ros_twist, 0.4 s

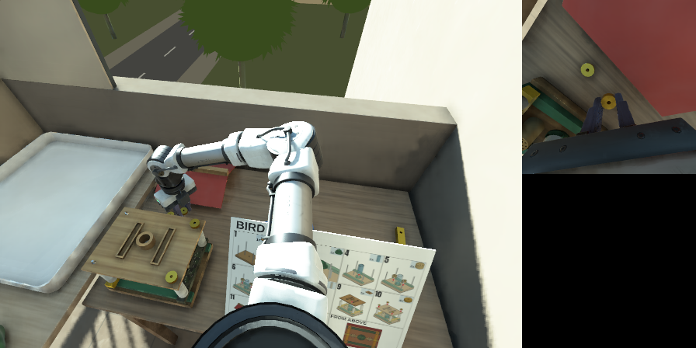R 680 299 58, 0 0 -100, 81 -59 0, 23. Base. Camera 250 7 718, 68 6 -73, 9 -100 0

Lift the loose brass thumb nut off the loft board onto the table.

twist: {linear: {x: -0.001, y: 0.000, z: -0.090}, angular: {x: 0.00, y: 0.00, z: 0.00}}
gripper: {position: 0.017}
cmd_vel: {linear: {x: 0.000, y: 0.000}, angular: {z: 0.000}}
